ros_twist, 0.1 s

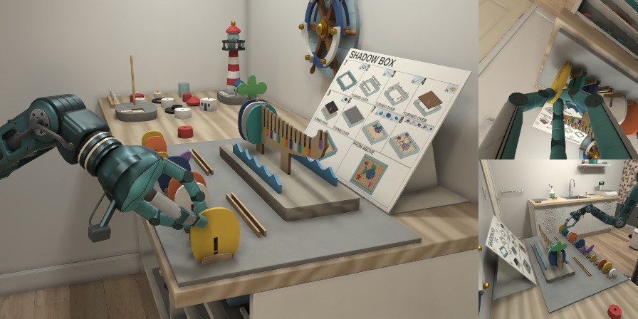R 589 103 86, 53 56 -64, -73 69 0, 8, tips 0 -15 152, 10 6 152, -9 5 153. Base. Camera 970 -478 406, -44 84 -32, 89 47 0

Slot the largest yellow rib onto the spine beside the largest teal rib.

twist: {linear: {x: 0.000, y: 0.000, z: 0.000}, angular: {x: 0.00, y: 0.00, z: 0.00}}
gripper: {position: 0.009}
thumb: {thumb_x: 0.000, thumb_y: 0.074, thumb_z: -0.052}
index: {index_x: -0.088, index_y: -0.048, index_z: -0.083}
middle: {middle_x: 0.092, middle_y: -0.049, middle_z: -0.082}
cmd_vel: {linear: {x: 0.000, y: 0.000}, angular: {z: 0.00}}
